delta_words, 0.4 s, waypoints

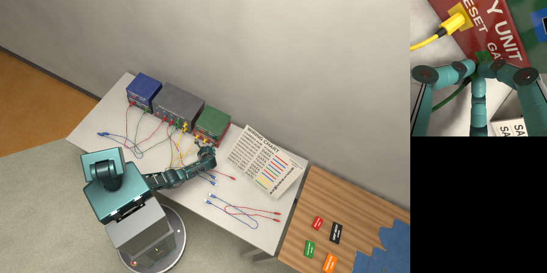R 165 1601 773, 37 58 73, 90 -40 -14, 8, tips 0 -14 152, 7 4 150, -13 8 152. Base. Camera 2449, 7 88 47, 100 -8 0

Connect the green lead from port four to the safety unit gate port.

R right 4 away 6 close 8t500504498i501501500m505497497 B500500500
